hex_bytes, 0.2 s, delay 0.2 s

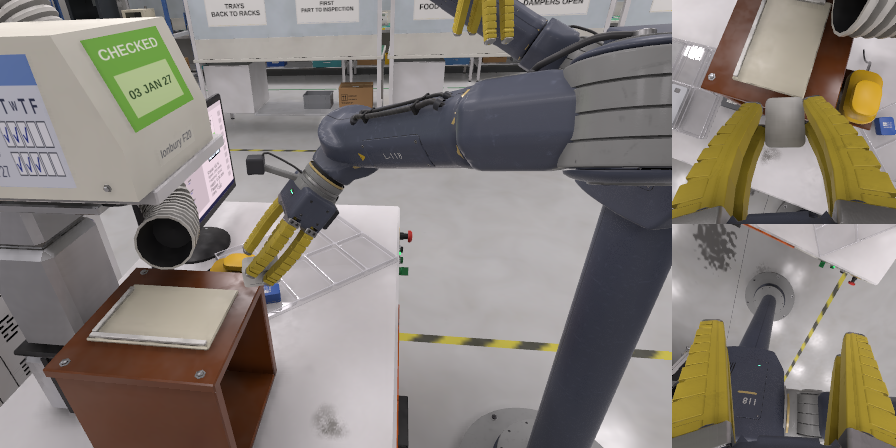R 257 104 828, 0 100 0, -13 0 99, 110. L -137 376 531, -64 75 -17, -25 0 97, 42. Camera 691, -2 50 86, 100 4 0

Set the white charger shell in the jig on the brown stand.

80080080080080080000290E7A69AF6F87EE8FDA59
